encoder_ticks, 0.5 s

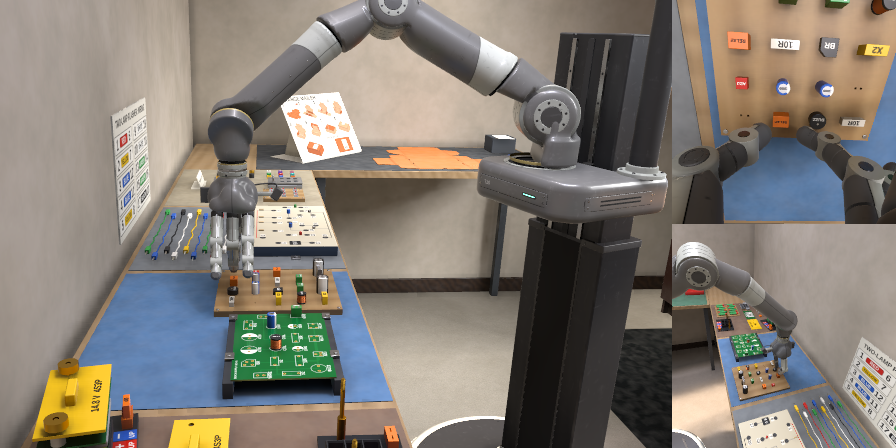R joints 33 54 20 81 -35 57 -94, 665 -218 61, 1 3 -100, 33 94 3, 26, tips 0 -26 176, 30 125 157, 0 24 179, -30 119 162. Torso joints 802. Base. Camera 1043 994 518, -43 -85 -29, -90 44 3
2429,2667,2277,2965,1654,2696,977,26,0,-26,176,30,125,157,0,24,179,-30,119,162,802,0,0,2048

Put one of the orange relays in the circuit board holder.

2427,2706,2268,2958,1657,2654,997,26,0,-26,176,30,125,157,0,23,179,-30,124,157,802,0,0,2048
